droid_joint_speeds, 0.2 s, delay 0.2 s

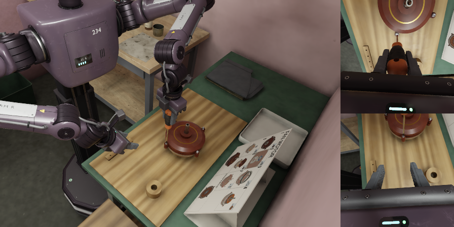R joints 112 55 -124 121 -31 20 71, 419 -56 211, 0 67 -74, 100 0 -1, 52. L joints 120 30 -116 110 -72 20 74, 448 113 235, 0 0 -100, 100 -5 0, 33. Torso joints 814. Base. Camera 865 -371 924, -45 53 -72, 70 71 8

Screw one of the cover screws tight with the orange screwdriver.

[0.00, -0.01, 0.00, -0.01, 0.00, 0.01, 0.00, 0.52, -0.06, -0.03, -0.07, -0.03, 0.08, -0.07, -0.41, 0.79, 0.000, 0.000, 0.000, 0.00]
